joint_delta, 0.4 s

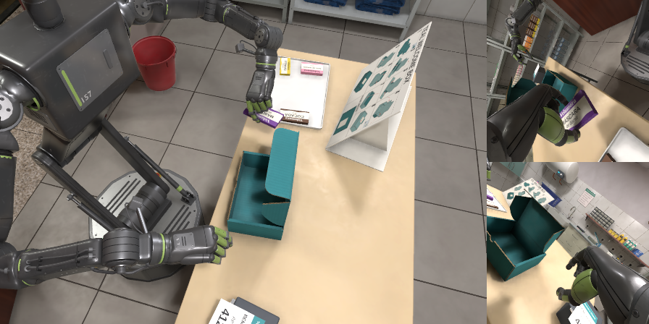R joints 42 51 -39 104 72 -43 -9, 554 -173 974, 32 28 -91, 66 62 42, 27, tips 15 18 124, 15 76 125, 6 44 75, -10 40 66, -21 39 59. L joints 19 63 -18 109 94 -70 -75, 427 287 911, 34 -1 -94, 3 100 0, 35, tips 14 -12 124, 15 -79 125, 6 -45 63, -10 -42 56, -22 -42 51. Torso joints 430. Base. Camera 748 -392 1759, -28 48 -83, 86 50 0

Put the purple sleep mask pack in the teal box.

R500500500500501500500499t500500500i500500500m500500500r500500500l499500500 L594385396573308505744485t501484498i501515498m500500500r500500500l501500500 B500500500
